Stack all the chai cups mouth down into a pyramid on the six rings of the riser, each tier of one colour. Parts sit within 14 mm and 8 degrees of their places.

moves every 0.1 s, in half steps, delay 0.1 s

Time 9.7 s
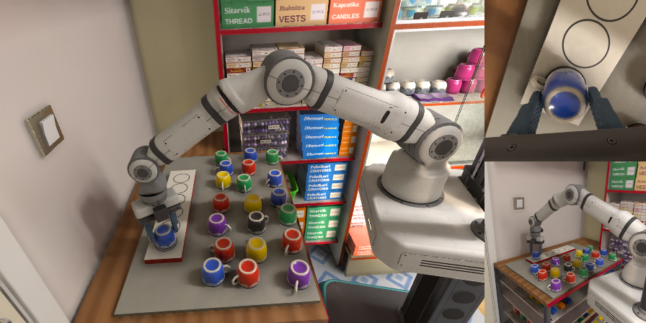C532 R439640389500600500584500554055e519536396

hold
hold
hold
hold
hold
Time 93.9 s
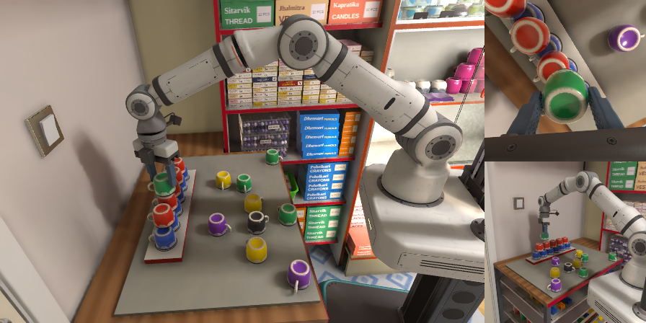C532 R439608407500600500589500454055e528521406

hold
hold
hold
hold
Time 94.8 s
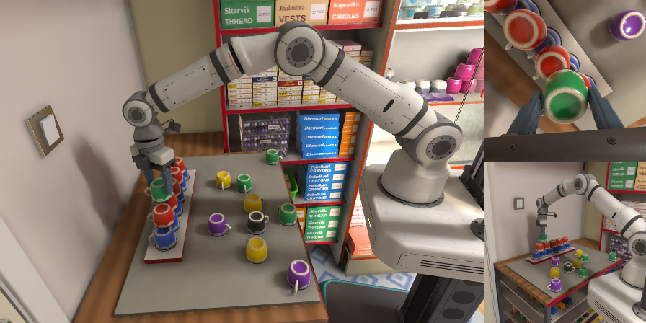C532 R438612405500600500586500449055e526524405

R500512500500500500510
R502504499500500500509
hold
hold
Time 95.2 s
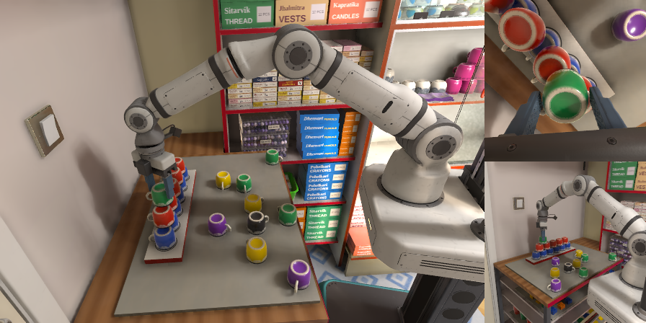C532 R438615405500600500586500449062e525525405

hold
hold
R500484500
R500468500500498500500
R504456505500492500500
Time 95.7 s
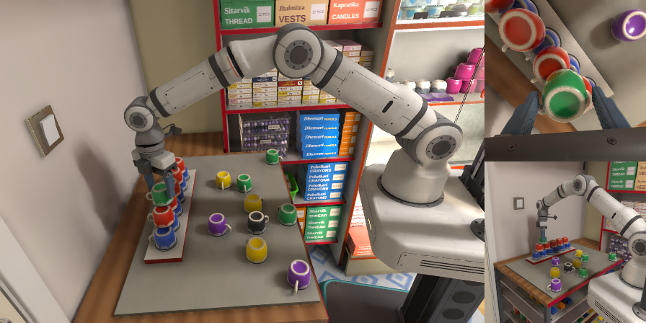C532 R438612405500600500586500449064e526524405

R514456510500482500504
R532464515500472500500
R555472513499464498500
R577484510499456498500
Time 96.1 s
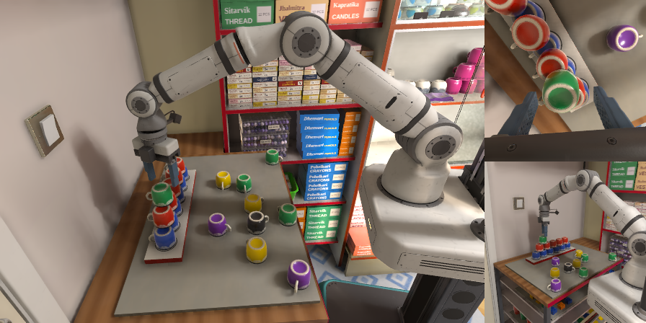C532 R444605407500600500594500465068e531516406

R590494510500450500500
R600504509500446500500
R606512507500444500500
R607522507499442498500
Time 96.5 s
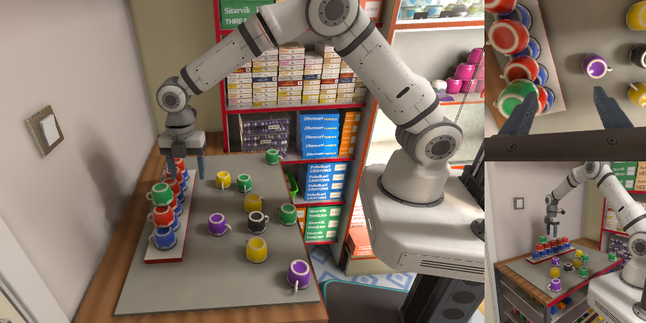C532 R460605409500600500600500496068e541506407

R607528507499440498500
R605534505499438498500
R603536506500436500500
R601540505500438500500
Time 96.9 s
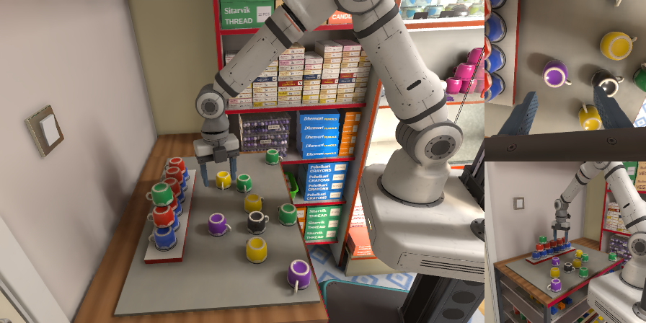C532 R484612410500600500591500542068e555495407

R599542505500438500500
R594544505499440498500
R590544504499440498500
R585544503500442500500
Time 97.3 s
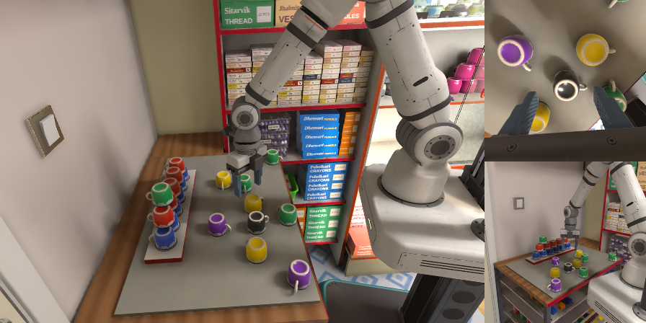C532 R500620411500600500569500572068e560491408

R583544504500444500500
R577542504500448500500
R571538504500452500500
R562536503500456500500
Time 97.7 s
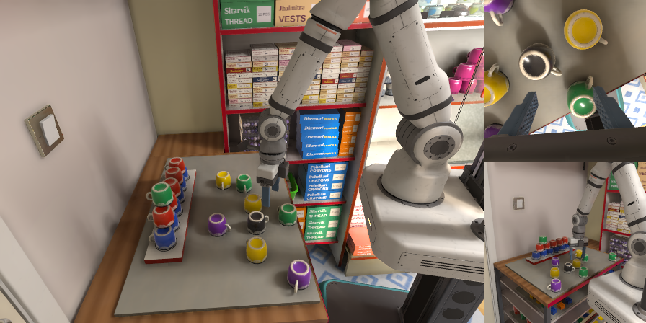C532 R518630412499600500534501594068e563490409

R556532503501462497500
R545526502501470497500
R534520501500476500500
R520512502
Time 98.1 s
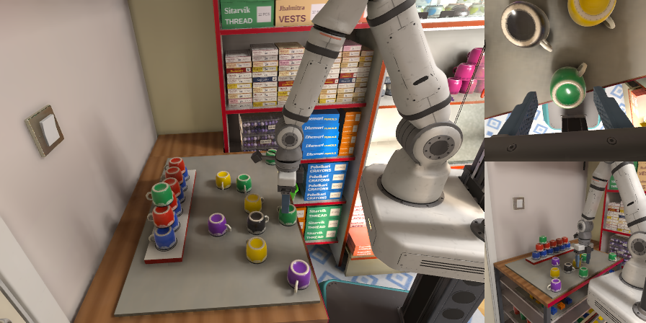C532 R527636412500600500512500599068e561491409

hold
R500500500
hold
hold
R500510500
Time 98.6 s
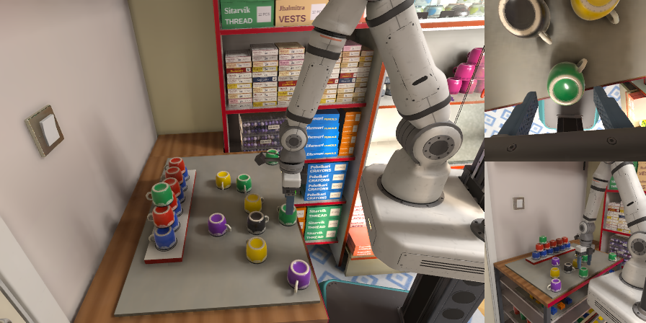C532 R529636412500600500510500599068e561491410

R498524501
R498536501
R498538501
R502532499
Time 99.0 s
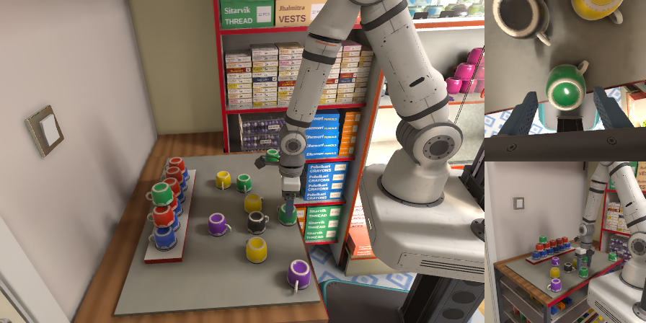C532 R528641412500600500510500599068e555495410

R502520499
R500508500
R500502500
hold
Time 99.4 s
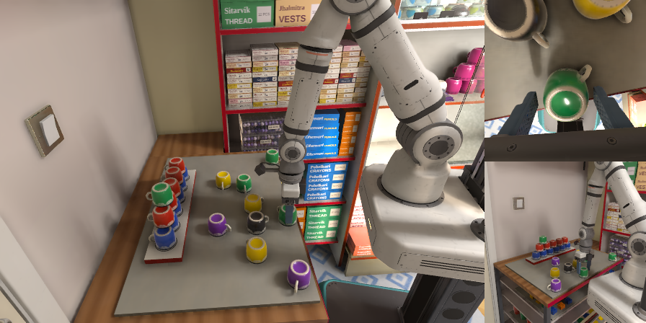C532 R528645412500600500510500599068e552497410

R500500500500500500476
hold
hold
hold
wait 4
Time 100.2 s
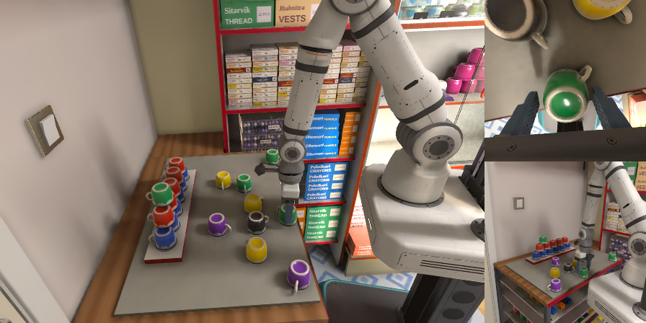C532 R528645412500600500510500599056e552497410

hold
hold
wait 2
R502478499
R496456501
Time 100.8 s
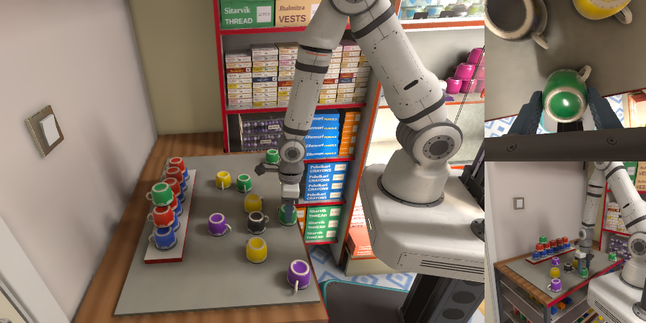C532 R528645412500600500510500599053e552497410

R474434504500494500500
R447428507500488500500
R419428510500482500500
R405432512500476500500
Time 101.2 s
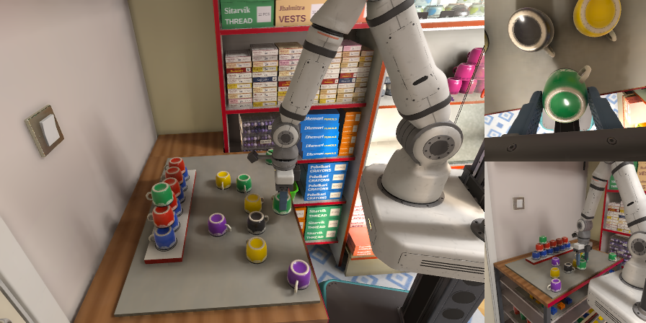C532 R519630414500600500503500600053e563490410

R392440512500472500500
R388450512500468500500
R384458511500466500500
R382464512501464502500
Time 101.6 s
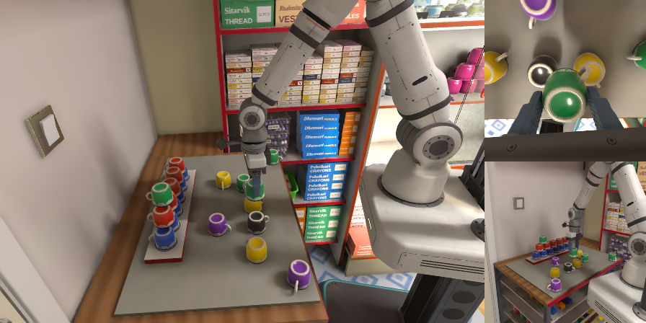C532 R500621416500600500485500599053e561491410

R382468512501462502500
R382472514501460502500
R380476514500460500500
R379478515500462500500
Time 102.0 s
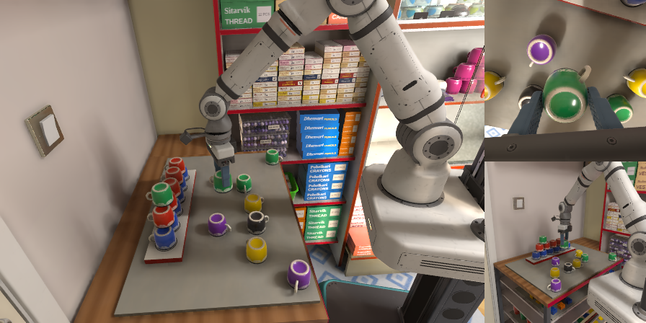C532 R474614419500600500456500590053e548500411

R378480513500464500500
R380480512501464502500
R387484510499468503500
R398486504499470503500
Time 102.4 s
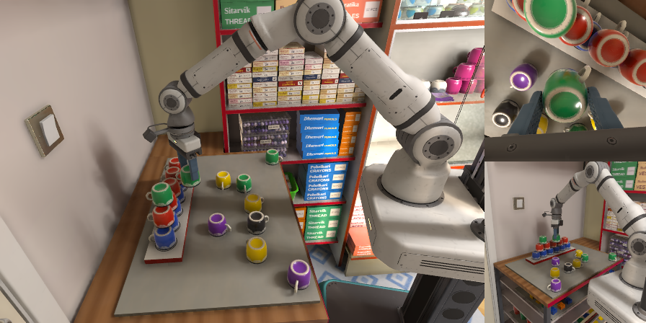C532 R450610421501600500436500577053e534514413

R420490499501476502500
R441492494501482502500
R468496494501490502500
hold
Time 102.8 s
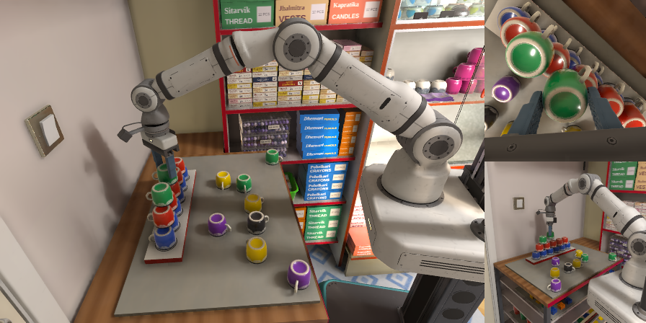C532 R437608420500600500426500567053e526524412

hold
hold
R500510500
R499520503
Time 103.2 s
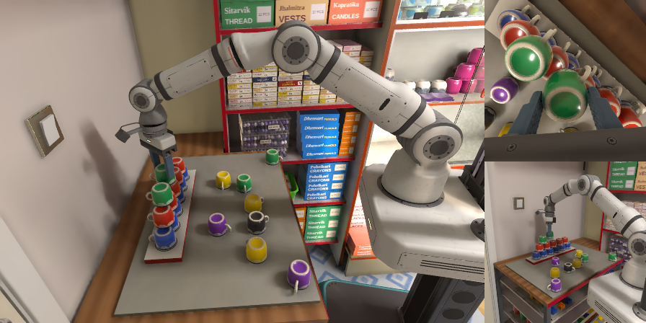C532 R437609420500600500426500567053e526524412

R499528503
R501526502
R502520499
R502512499500500500511
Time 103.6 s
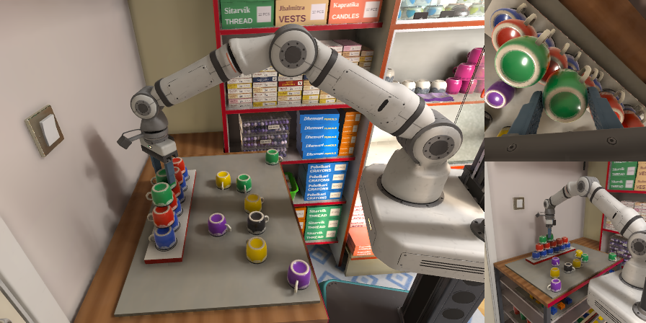C532 R437614421500600500426500567053e525526413

R500504500
hold
R500500500
hold
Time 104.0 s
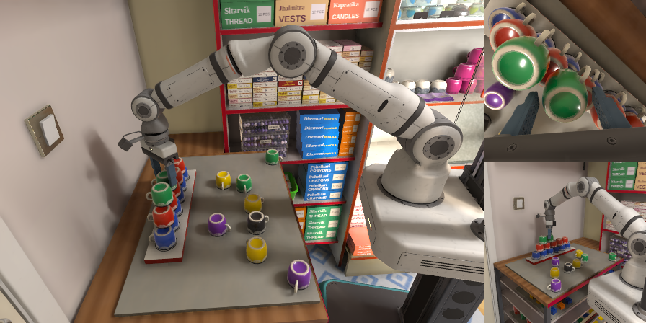C532 R437615421500600500426500567064e525527413

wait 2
R500480500
R503462501
R515452512500502500500
R532460527500502500504
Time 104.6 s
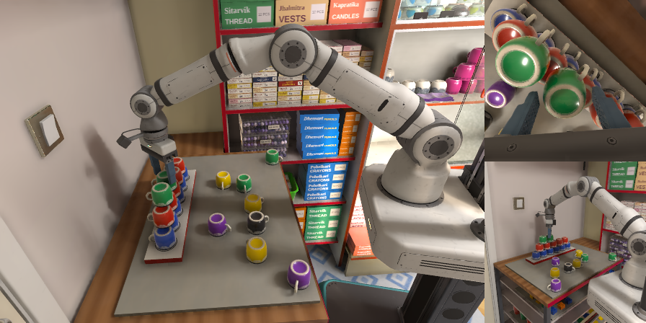C532 R437610421500600500426500567064e526524413

R556476541500504500500
R574494547
R592514550500504500500
R598528554500504500500
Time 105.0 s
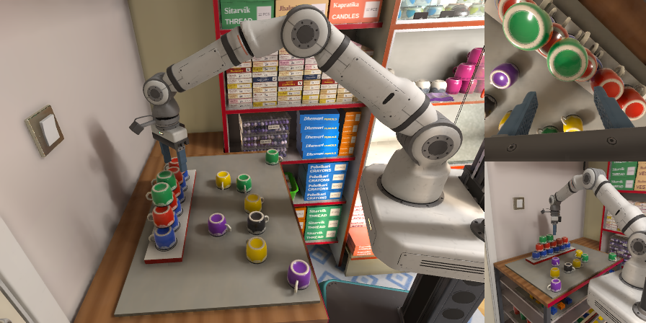C532 R447607427500600500427500569068e533515416

R602542555500504500500
R598548556500504500500
R597554557
R594556555499504498500
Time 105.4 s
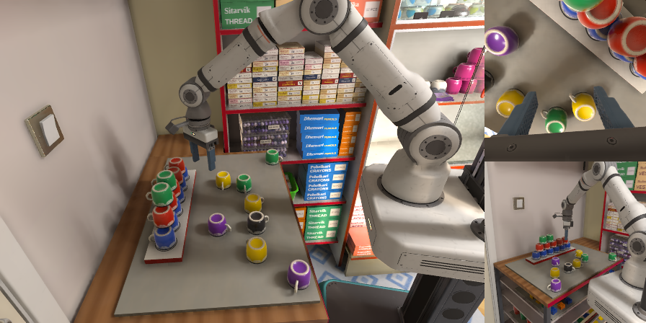C532 R469616440499600500429499571068e544505422

R589558553499504498500
R581558549500504500500
R571556542
R560552535502502499500
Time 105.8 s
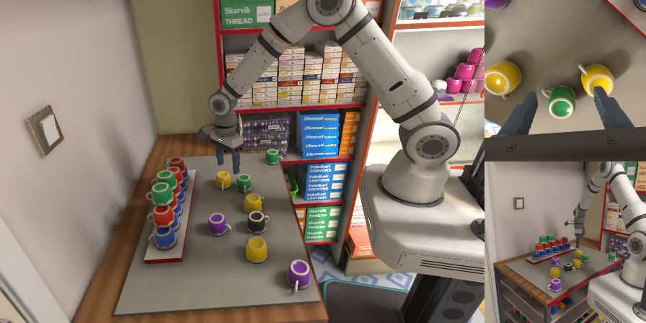C532 R486627450499600500431500573068e548503429

R545544527501502497500
R532534519
R516520511500502500500
hold
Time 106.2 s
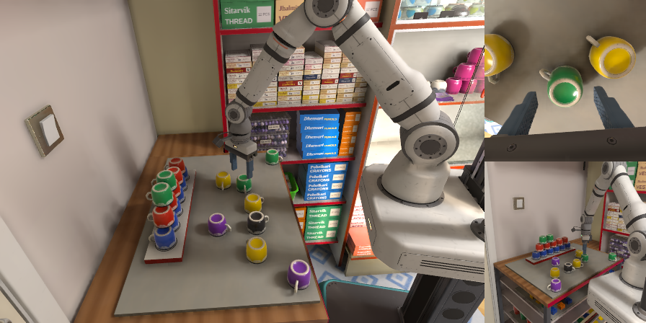C532 R494635455500600500432500573068e547505432

hold
hold
R501510497
R501522497
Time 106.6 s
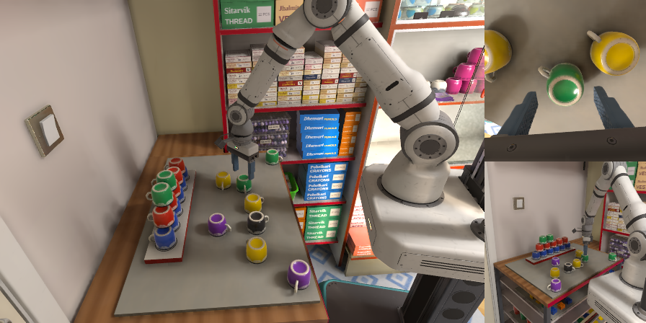C532 R494636455500600500432500574068e547505432

R502536499
R500540500
R500532500
R500520500
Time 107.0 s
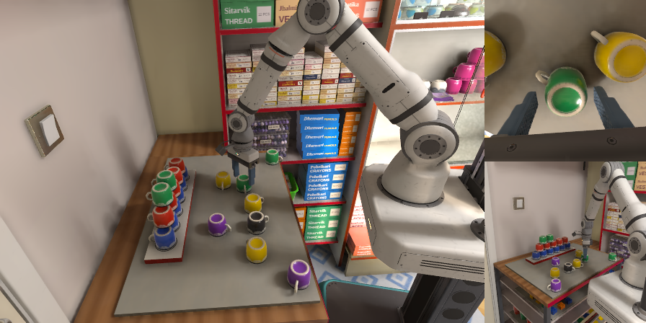C532 R495643455500600500432500574068e544508434

R500508500
hold
hold
R500500500500500500476
hold
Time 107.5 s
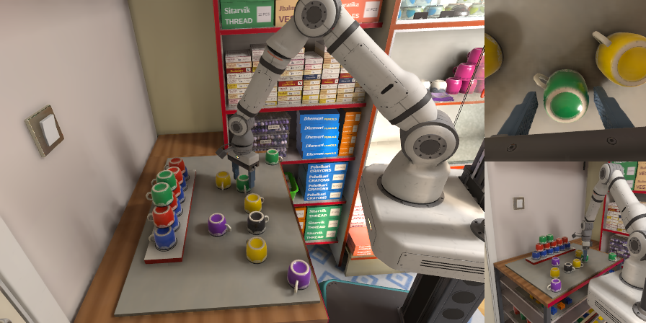C532 R495645455500600500432500574068e543510434

hold
hold
hold
hold
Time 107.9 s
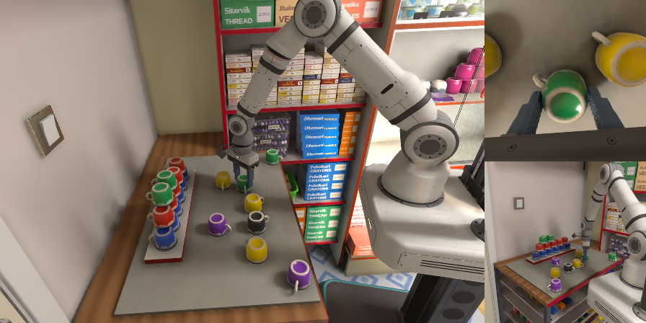C532 R494645455500600500432500574054e543510434

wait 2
R502480499
R499456498500504500500
R484428489500524500500
R468416479500546500500
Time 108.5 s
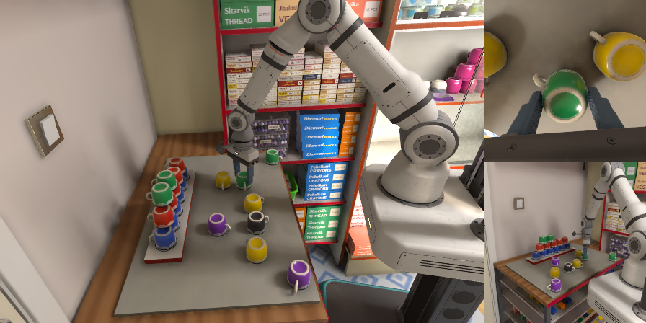C532 R494640455500600500434500575054e545508433

R442410471500564500500
R425414470500574500500
R410422469500578500500
R403432469500580500500
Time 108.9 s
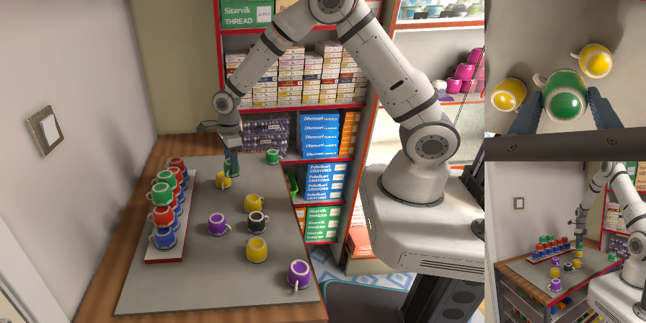C532 R480620449500600500480500598054e548503426

R396440467500580500500
R393448468500580500500
R387460470500580500500
R386470472500580500500
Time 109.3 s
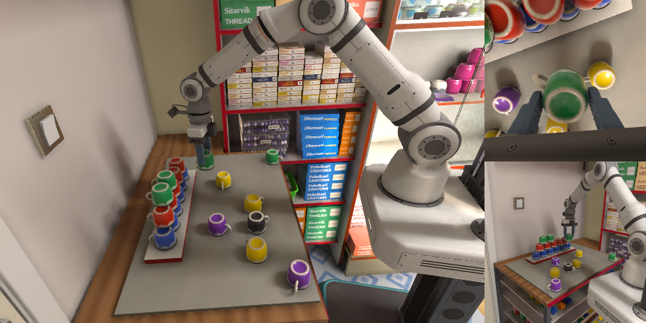C532 R459610442501600500534499594054e539510422

R393482474501574502500
R405492479501568502500
R427502484499552503500
R448508488499536503500
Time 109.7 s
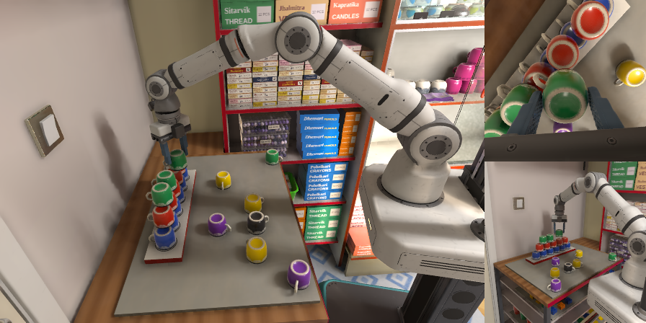C532 R441607438501600500570499571054e530521421

R472508492501518502500
hold
R500498500500502500500
hold
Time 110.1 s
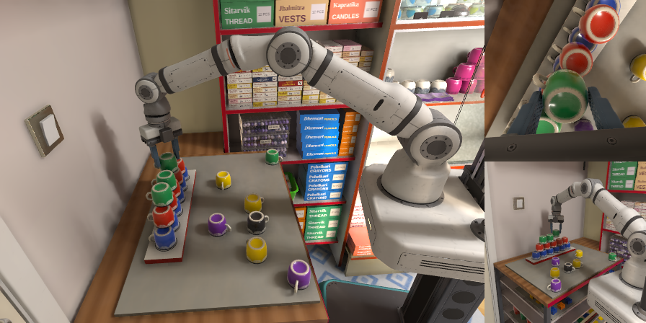C532 R436609437500600500578500563054e525528420

hold
R502510499
R502522499
R502530499
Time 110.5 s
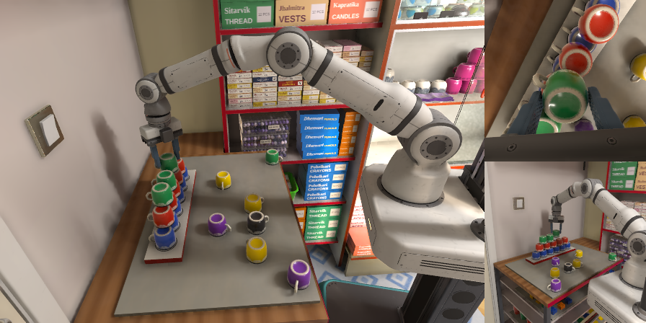C532 R436611437500600500578500562054e524529421

R500528500
R500520500
R500512500501500502510
hold
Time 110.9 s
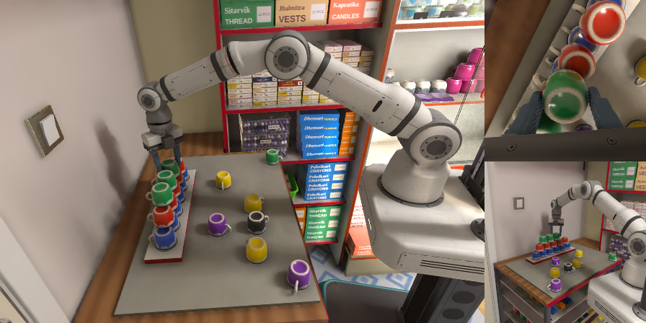C532 R436615437500600500578500562054e524530421

R500502500500500500500
R500500500
hold
hold
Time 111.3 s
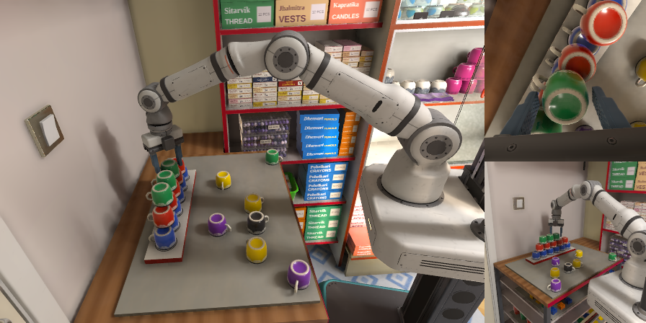C532 R436615437500600500578500562064e524530421

R500482500
R500468500500498500500
R503454501500490500500
R512456504500482500503
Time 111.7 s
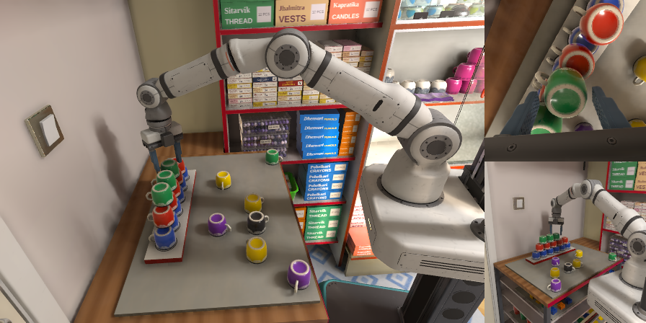C532 R436611437500600500577500563064e524529421

R529464518500474500500
R553474533500466500500
R574484551500462500500
R588494562500460500500
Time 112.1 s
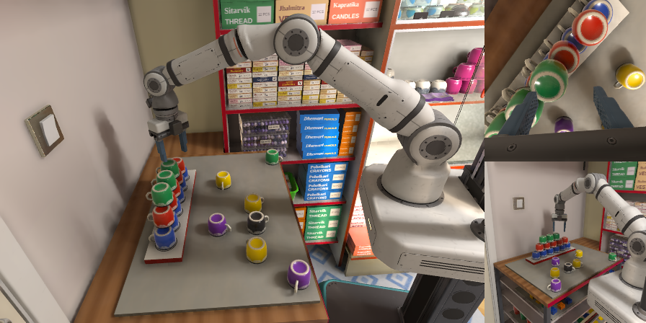C532 R443605441500600500564500577067e529522422

R595506565500458500500
R598516569500458500500
R599524570499458498500
R599528570499458498500
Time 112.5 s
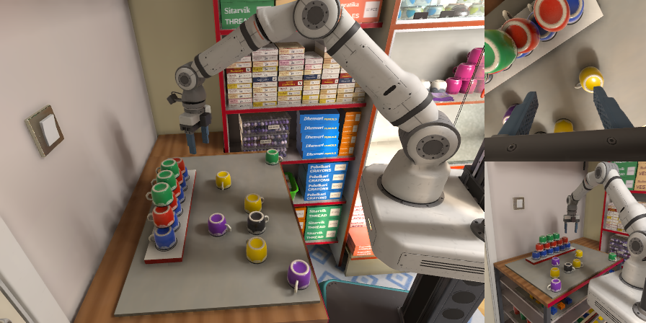C532 R462607454499600500539500592067e541510427

R597534569500458500500
R596536567502458499500
R594540568502458499500
R592542567502458499500
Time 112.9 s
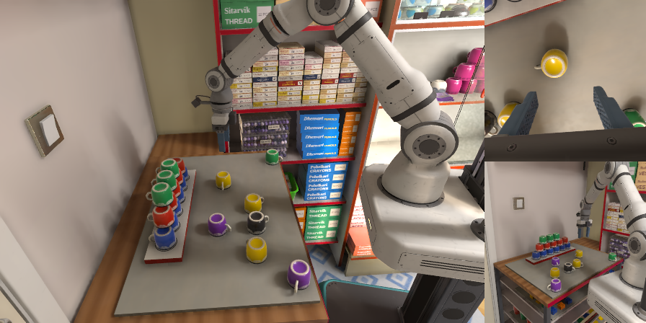C532 R484615470499600500507500600067e551503435

R589542565500458500500
R588542564499458498500
R587544560499460498500
R585544558502460499500
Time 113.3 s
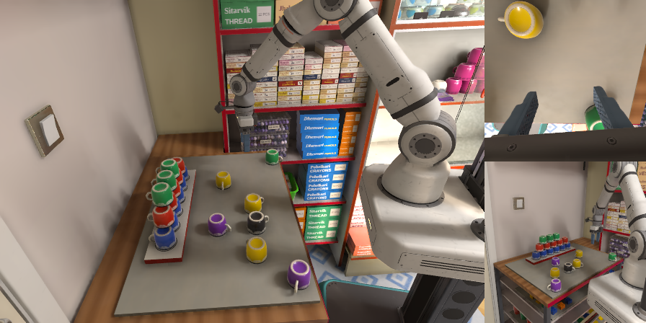C532 R499622481500600500482500598067e556502441

R580542558502462499500
R575540555500466500500
R567536550500470500500
R561532543500472500500
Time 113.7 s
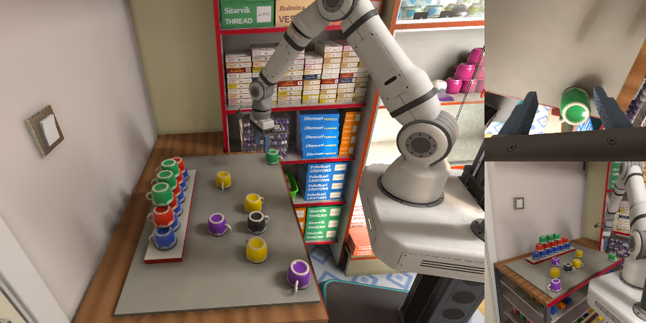C532 R516632494500600500456500590067e561504452

R550526536502476499500
R539520527502482499500
R522512516
hold
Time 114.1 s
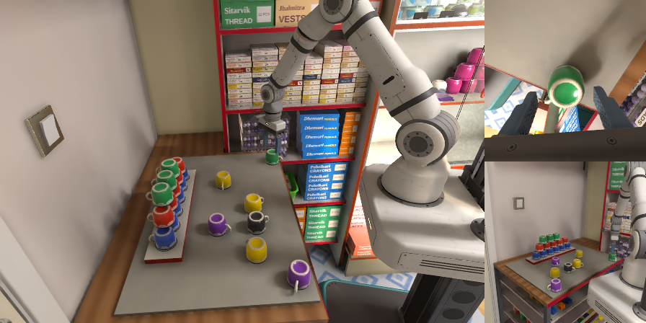C532 R524636499500600500445500583067e564506456

hold
hold
hold
R500510500
R500522500
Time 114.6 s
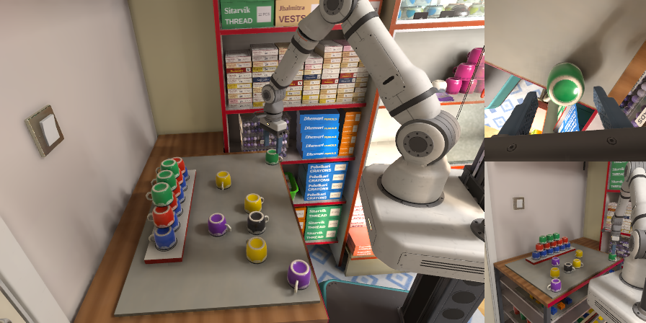C532 R524637500500600501445499584067e563506456

R500534500
R500538500
R500532500
R502522499
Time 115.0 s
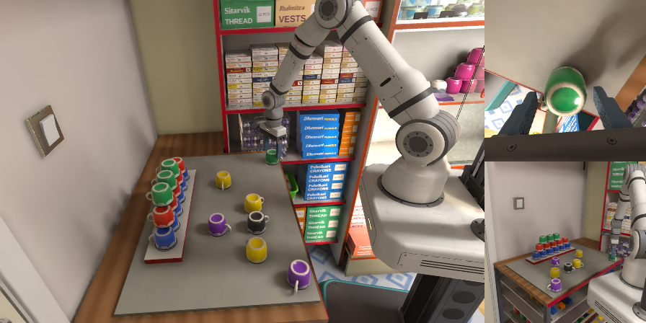C532 R524644500500600500445500584067e561510459

R500508500
hold
hold
R500500500498500501476
hold
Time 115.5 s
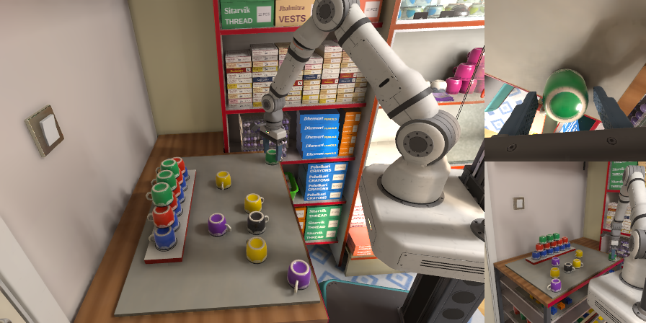C532 R524645500500600501445499584067e560511460

hold
hold
hold
hold
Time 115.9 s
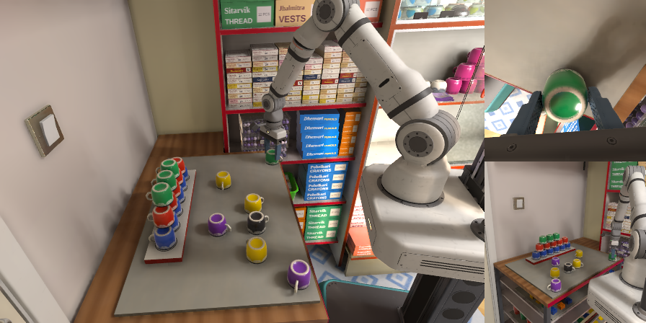C532 R524645500500600500445500584055e560511460

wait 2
R500482500
R497464497500504500500
R480444485502524499500
R460434473500548500500
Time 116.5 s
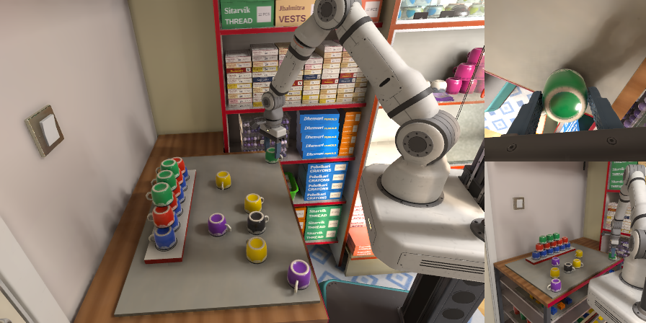C532 R524641499500600500447500585054e562507457

R439430463500566500500
R429432456500576500500
R423438452500578500500
R420444449500580500500
